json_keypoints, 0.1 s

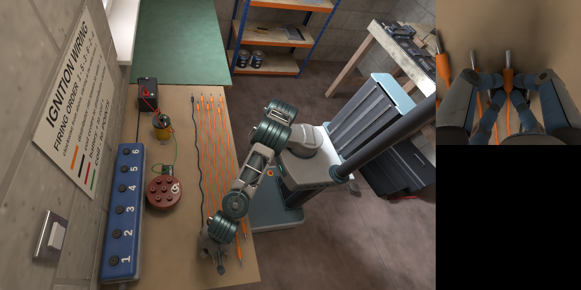R 519 355 838, 0 0 -100, 69 -73 0, 21, tips 0 -23 157, 23 0 157, 0 17 158, -17 0 158. Base. Camera 638 479 1715, -20 -53 -83, -98 15 14
{"arm": {"points": [518.2, 354.8, 958.2, 504.6, 370.2, 838.2, 532.8, 340.4, 838.2], "thumb": [0.0, -23.4, 157.1], "index": [23.0, 0.0, 157.2], "middle": [0.0, 16.5, 158.0], "ring": [-17.0, 0.0, 157.9]}, "base": [0.0, 0.0, 0.000]}

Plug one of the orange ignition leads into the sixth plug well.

{"arm": {"points": [518.1, 355.6, 955.6, 509.8, 365.4, 835.6, 527.4, 346.9, 835.6], "thumb": [0.0, -24.4, 157.1], "index": [22.5, 0.0, 156.7], "middle": [0.0, 10.5, 157.0], "ring": [-11.0, 0.0, 156.9]}, "base": [0.0, 0.0, 0.001]}
